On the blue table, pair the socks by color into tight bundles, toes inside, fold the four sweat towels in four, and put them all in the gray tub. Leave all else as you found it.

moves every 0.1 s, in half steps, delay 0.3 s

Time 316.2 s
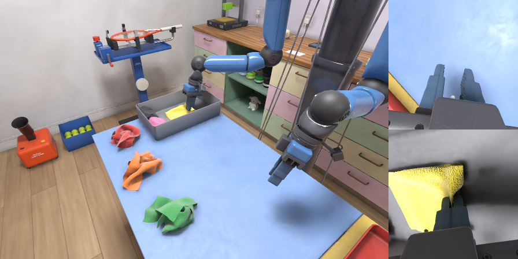C538 R490649480476595483579530553003e584584485 L553621344460591487538530588025e639584398

R481472488499500504500
R480468486497500503500
R478466485497500503500
R476464485497500506500
R476466485497500506500
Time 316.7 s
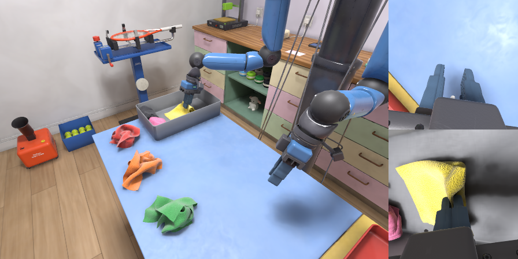C538 R486641476473594481578533553003e582584485 L553621344460591487538530588025e639584398

R477468483496500504500
R477466483494500506500
R474464484495500509500
R473464482493500510500
R471462481490500513500
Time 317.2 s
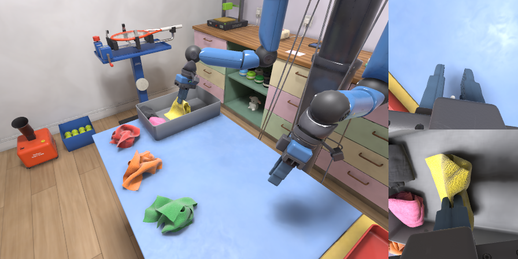C538 R479633472468592478576538552003e578584485 L553621344460591487538530588025e639584398

R471464481492500514500
R471468481492500514500
R473478482490500513500
R474492484490500513500
R478504485492500511500
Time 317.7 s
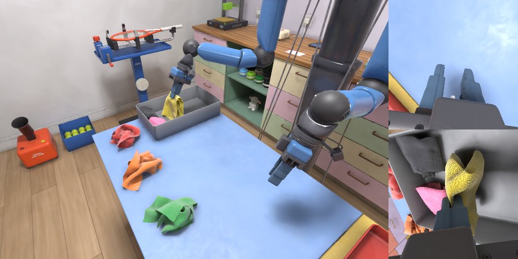C538 R472623467458586472571551548003e575584485 L553621344460591487538530588025e639584398

R481512488493500510500
R486516492495500509500
R493510496
hold
hold
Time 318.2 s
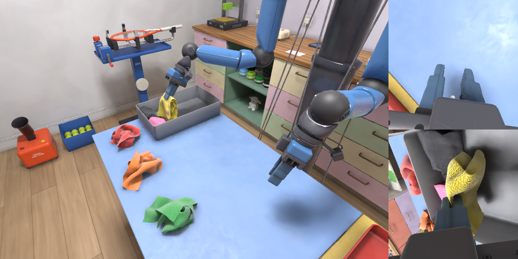C538 R465625463449579465565561544003e575584485 L553621344460591487538530588025e639584398

hold
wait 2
R503510500
R504520501499502501500
R507524504499502504500
R510522507
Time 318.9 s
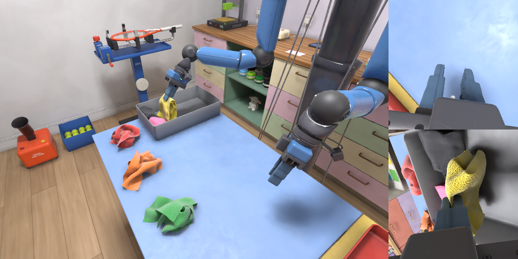C538 R465625463449579465565562544003e575584485 L553621344460591487538530588025e639584398

R516516510500500500500
R523512514500500497500
R529508519503500497500
R533506523503500497500
R534508522503500494500
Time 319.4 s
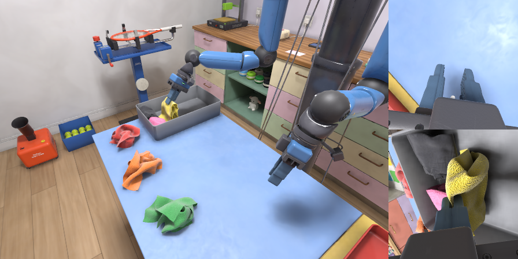C538 R469631465448578465565562543003e580584485 L553621344460591487538530588025e639584398

R533508521503500494500
R530514521504500493500
R527518521507500490500
R527520518508500489500
R526522516508500489500
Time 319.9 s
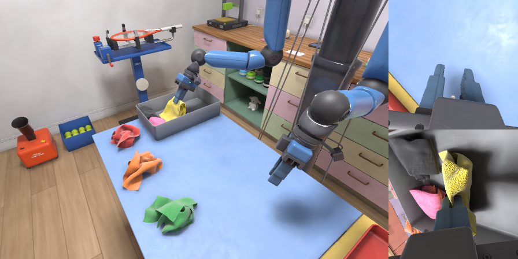C538 R478634471452582468568558545003e586584485 L553621344460591487538530588025e639584398

R524524515508500489500
R523524514508500489500
R520524514510500487500
R519526512508500486500
R517526511508500486500
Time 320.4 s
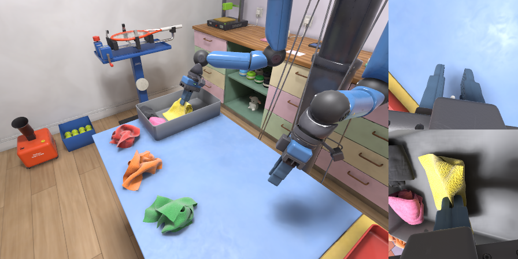C538 R485639475461588474573547549003e588583484 L553621344460591487538530588025e639584398

R514526511510500487500
R513522510508500489500
R510518507507500490500
R506508503
hold
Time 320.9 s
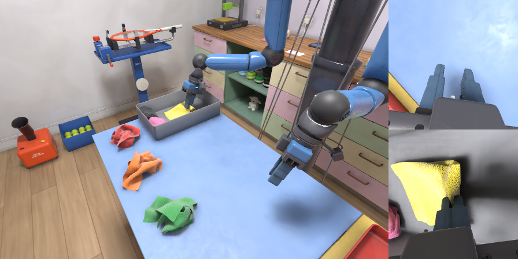C538 R489647479472594482578533553003e585584485 L553621344460591487538530588025e639584398

R501500501
hold
R500500500500500500505
R501500501500500497500
R503500503501500496509
R503498503504500496500
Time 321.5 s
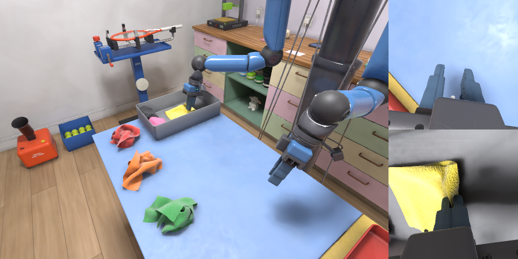C538 R491648479475596484579530553003e585584485 L553621344460591487538530588025e639584398

R503498503504500496509
R504498504504500493500
R507500504504500493505
R507498504505500491500
R507496504504500490503
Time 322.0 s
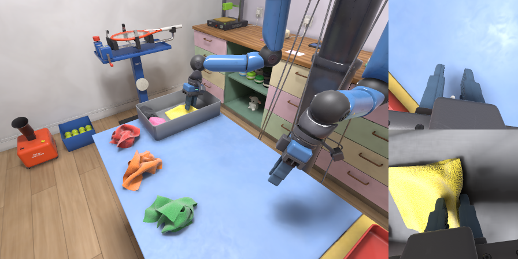C538 R492648480481597487581523554024e583584485 L553621344460591487538530588025e639584398

R511492508507500487500
R516488512511500486503
R514480511510500487500
R510474507507500490500
R503468500503498494500
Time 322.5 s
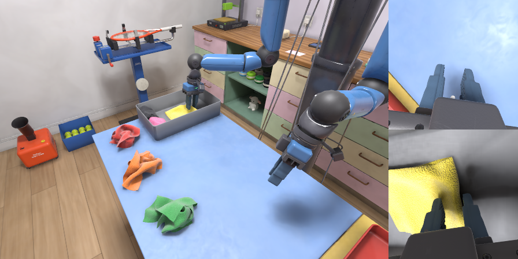C538 R494647482490599494582512555030e580584485 L553621344460591487538530588025e639584398

R493462493500498500500
R486454486497498503500
R483448483497496503500
R480448481497496503500
R478450479496496504500
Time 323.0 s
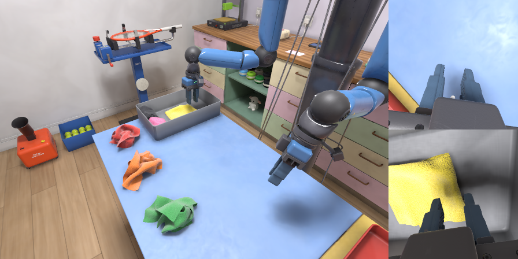C538 R494637482494600496582508557030e577584485 L553621344460591487538530588025e639584398

R477450472497490506500
R475450465497484509500
R475452459497480511500
R477456458497478511500
R478462462497480509500
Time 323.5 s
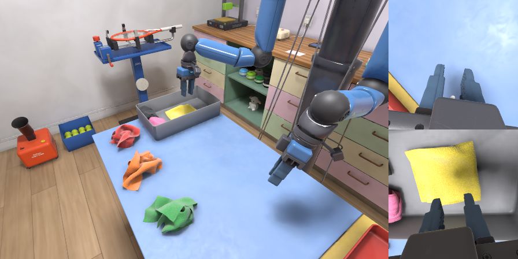C538 R488622474489599492576514563030e572584485 L553621344460591487538530588025e639584398

R482470472497484506500
R490484485499490504500
R497494494
hold
hold
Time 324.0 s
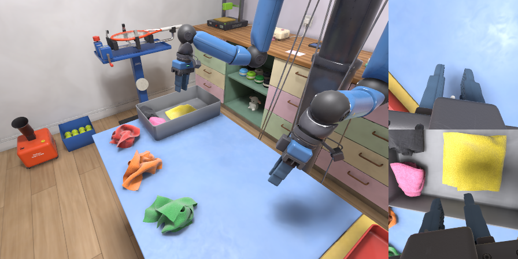C538 R483613466483598488564520574030e567584484 L552621344460591487538530588025e639584398

R497498486500494503500
R492496470503488506500
R492494462504484507500
R492494456504480507500
R489492451504476510500
